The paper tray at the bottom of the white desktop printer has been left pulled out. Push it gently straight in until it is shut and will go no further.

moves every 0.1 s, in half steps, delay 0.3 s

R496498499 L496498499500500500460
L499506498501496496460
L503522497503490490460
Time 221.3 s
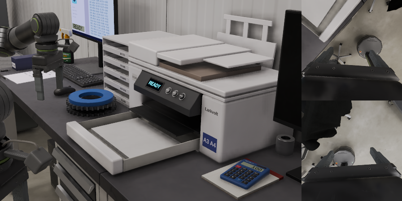C519 R445599374500600500474500403110e377570383 L421596547500600500474500403110e369563594

L505538495502482484500
L510550494501474480460
L512558493504472476460
L512560493505470474460
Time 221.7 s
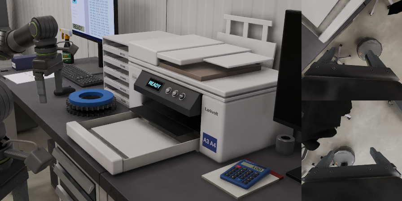C519 R445598374500600500474500403110e377570383 L422600547505600501479502402092e367566592

L514558495504470476460
L516558496504470476460
L518558496505472474500
L517558498505472474500
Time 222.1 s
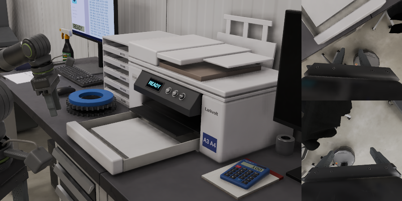C519 R445598374500600500474500403110e377570383 L425613546521597507502506400034e358580584

L518558501505470474500
L521556499503470474500
L522554502502472476500
L526554505504472476500
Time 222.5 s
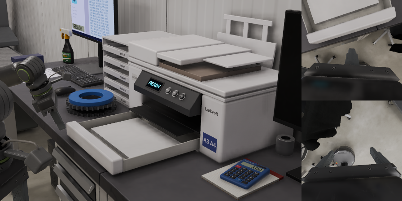C519 R445598374500600500474500403110e377570383 L430628545538591518529507404000e345595566

L524548504504474478500
L522538504503478480500
L515524504502484486500
L510514503502490492500
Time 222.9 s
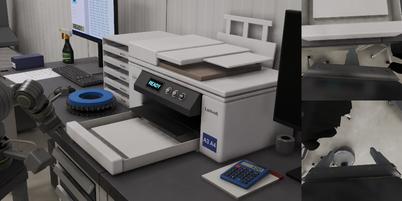C519 R445598374500600500474500403110e377570383 L435639546547584528547503412000e340600555

L504506501502496494500
hold
hold
hold
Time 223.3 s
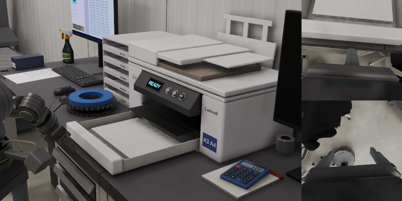C519 R445598374500600500474500403110e377570383 L439644547550579535556500417000e340603548

hold
hold
L498496501
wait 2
L500498500
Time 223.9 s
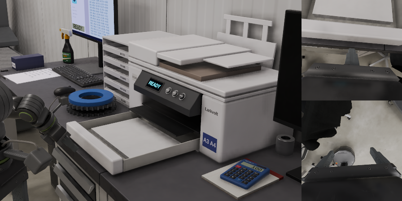C519 R445599374500600500474500403110e377570383 L439644547551579535556500417000e339603548

L511500507
L523504516
L530504520
L531500523
L535498524
